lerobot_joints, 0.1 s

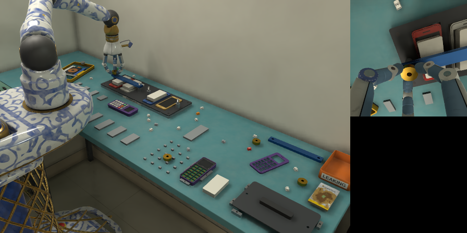R joints -58 67 -56 84 60 62 127, 549 228 866, 0 0 -100, -74 -67 0, 23, tips 0 -19 146, 18 10 146, -18 8 147. Torso joints 581. Base. Camera -449 -952 1516, 67 54 -51, 63 -77 2
{"j1.pos": -58.2, "j2.pos": 67.3, "j3.pos": -56.4, "j4.pos": 83.9, "j5.pos": 60.2, "j6.pos": 62.3, "j7.pos": 126.9, "grip.pos": 16, "thumb_x.pos": 0.0, "thumb_y.pos": -18.6, "thumb_z.pos": 146.3, "index_x.pos": 17.8, "index_y.pos": 10.3, "index_z.pos": 146.3, "middle_x.pos": -17.8, "middle_y.pos": 8.5, "middle_z.pos": 146.6, "t1.pos": 581.2, "forward.pos": 0.0, "left.pos": 0.0, "turn_left.pos": 0.0}

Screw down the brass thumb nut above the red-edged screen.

{"j1.pos": -58.1, "j2.pos": 67.3, "j3.pos": -56.5, "j4.pos": 83.9, "j5.pos": 60.0, "j6.pos": 62.6, "j7.pos": 127.0, "grip.pos": 6, "thumb_x.pos": 0.0, "thumb_y.pos": -9.1, "thumb_z.pos": 141.8, "index_x.pos": 4.3, "index_y.pos": 4.8, "index_z.pos": 139.8, "middle_x.pos": -4.3, "middle_y.pos": 3.0, "middle_z.pos": 140.1, "t1.pos": 581.3, "forward.pos": -0.2, "left.pos": 0.1, "turn_left.pos": 0.0}
